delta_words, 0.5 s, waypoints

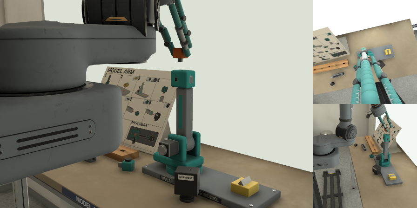R 69 21 899, 35 87 35, 92 -24 -31, 38. Base. Camera 373, 0 19 98, 100 1 0

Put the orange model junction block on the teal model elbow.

R right 2 down 14 near 1 tipright 1 close 3 B500500500
